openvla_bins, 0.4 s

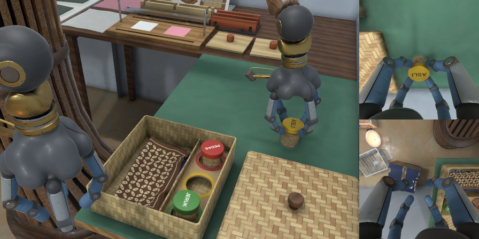R -200 150 601, 0 80 60, 92 -23 31, 50, tips 0 -35 179, 35 0 179, 0 35 179, -35 0 179. L 310 12 950, 16 83 54, -39 -45 80, 52, tips 0 35 179, 36 0 178, 0 -37 179, -36 0 178. Base. Camera 648, 0 -80 -60

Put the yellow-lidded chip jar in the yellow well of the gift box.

128 128 128 128 128 128 65 128 128 128 128 128 128 128 128 128 128 128 128 128 116 119 128 128 128 49 128 128 128 128 128 128 128 128 128 128 128 128 128 128 128
